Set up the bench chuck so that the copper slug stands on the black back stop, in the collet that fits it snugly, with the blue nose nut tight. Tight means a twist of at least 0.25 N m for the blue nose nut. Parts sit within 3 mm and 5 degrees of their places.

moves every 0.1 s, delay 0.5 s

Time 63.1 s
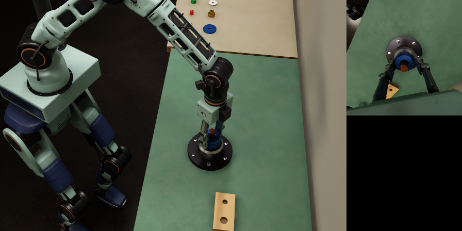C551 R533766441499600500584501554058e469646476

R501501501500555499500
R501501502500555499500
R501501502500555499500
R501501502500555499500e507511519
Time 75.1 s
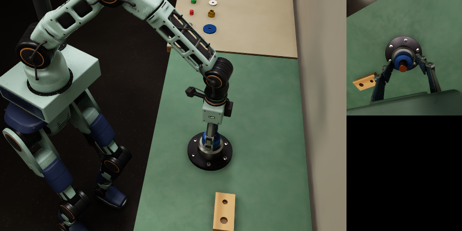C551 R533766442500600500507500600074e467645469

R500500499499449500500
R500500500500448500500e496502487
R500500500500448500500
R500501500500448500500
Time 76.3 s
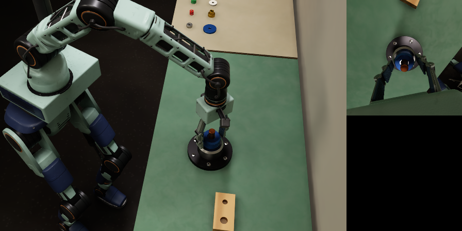C551 R533766442500600500427500432074e460647449

R500500500500501500471
R500500500
R500500500500500500500
hold
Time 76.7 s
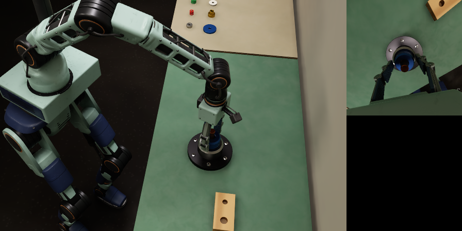C551 R533766442500600500448500415074e460648446

hold
hold
hold
hold
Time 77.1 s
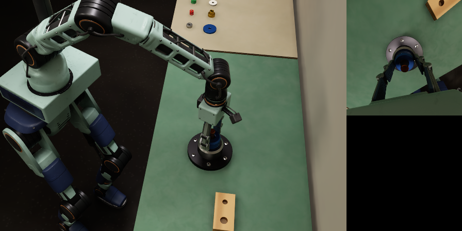C551 R533767442500600500447500415058e460648446

R500500501500523500500
R500500501501545500500
R500500501501554500500
R500500501501554500500
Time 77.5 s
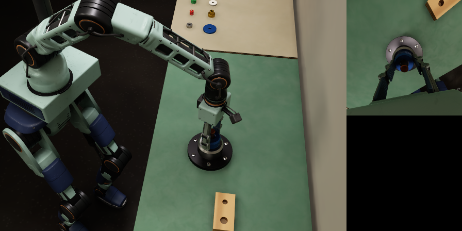C551 R533767442500600500448500415058e460648446

R500500501500553499500
R500500501500553499500e505496520
R500500501500554499500
R500500501500553499500
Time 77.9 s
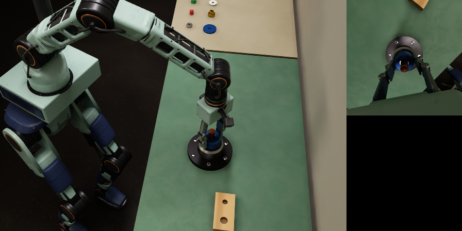C551 R533767442499600500411500455057e461647451

R500500501500554499500
R500500501500554500500
R500499501500555500500
R500499501500553500500
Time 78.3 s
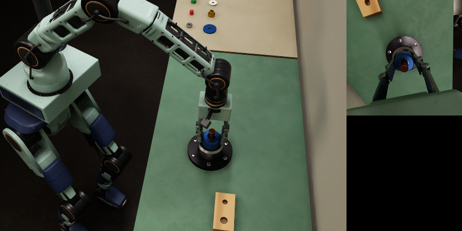C551 R533767442499600500406499533057e463645458

R500499501501553500500
R500499502501553500500
R500499502501553500500
R500499502501553500500
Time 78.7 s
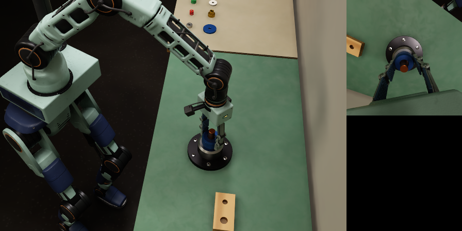C551 R533767442500600500460500592057e465645465

R500499502501553499500e506503518
R500499502501554499500
R500499502501553499500
R500499502501553500500
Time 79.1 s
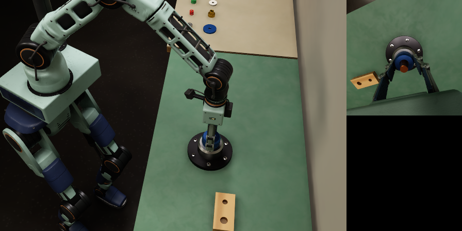C551 R533767441500600500540501592057e468646472

R500499502501553500500
R501499502501554499500
R501499502501554499500
R501499502500554500500
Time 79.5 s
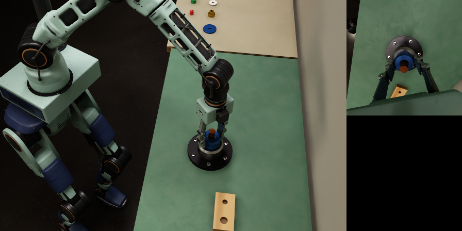C551 R533767441500600500594501533057e470647479

R501499502500553500500
R501499502501552500500
R501499502501544499500e505508515
R501499502501537500500
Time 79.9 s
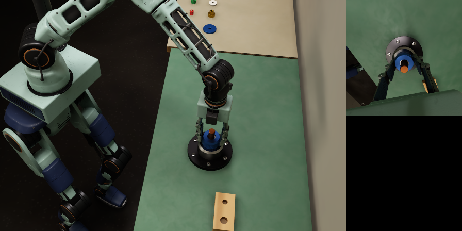C551 R533767441500600500589500454057e473650485

R501499503501534500500
R501499503501533500500
R501499502501533500500
R501499502501531500500
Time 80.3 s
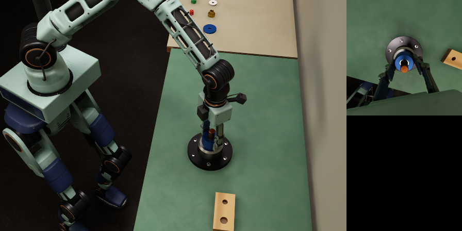C551 R533767441500600500533500406057e475653492

R500499503501521500500
R499500503
hold
hold
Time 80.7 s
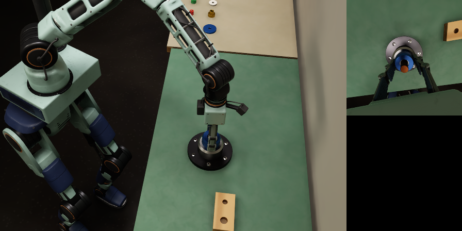C551 R533767441500600500485500401058e477656496

R499500503501501500520
hold
hold
hold
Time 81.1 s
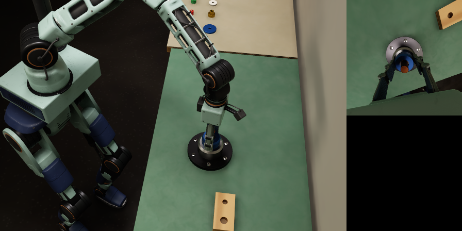C551 R534767441500600499468499405058e477657497

hold
hold
R500495500500500500522
R500484500
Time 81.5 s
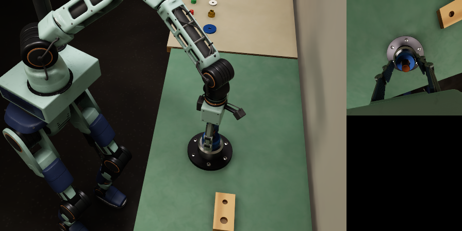C551 R533766442500600500467500406078e477657497

R500472500
R500462500
R496457501
R488457503
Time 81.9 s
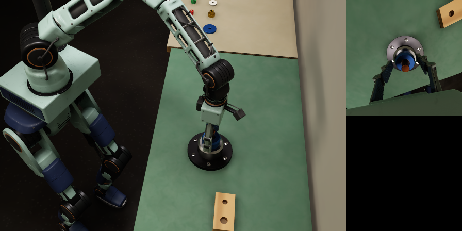C551 R533766442500600500467500406080e477657497

R480465506
R474476508e478480511
R476487508
R482493506
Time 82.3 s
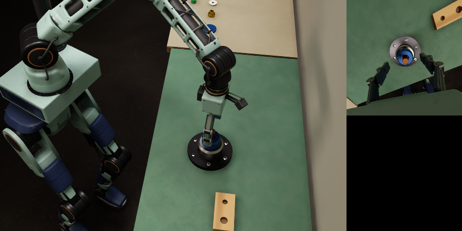C551 R533750442500600500467500406100e471650498

R489496503
R495499502
hold
hold
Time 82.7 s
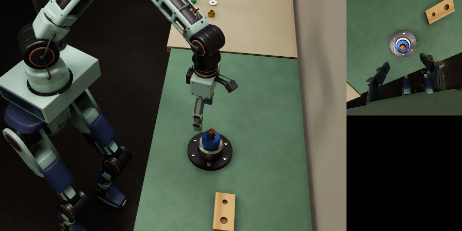C551 R523739445501600500467500406100e461640502

hold
hold
hold
hold
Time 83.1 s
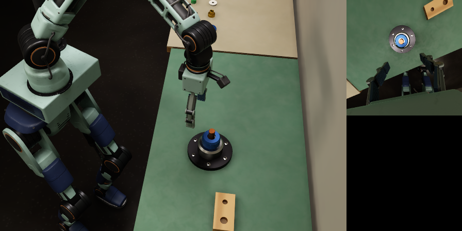C551 R520738446500600500467500406100e459638503

hold
hold
hold
hold
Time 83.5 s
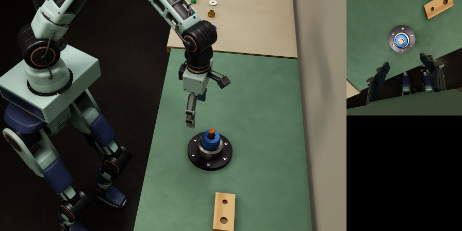C551 R520738446500600500467500406100e459638502

hold
hold
hold
hold
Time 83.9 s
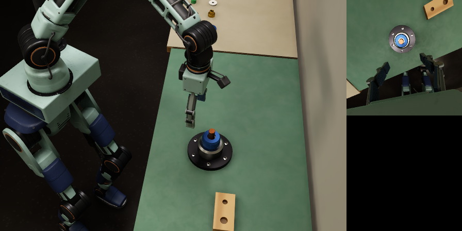C551 R520738446500600500467500406100e459638502

done
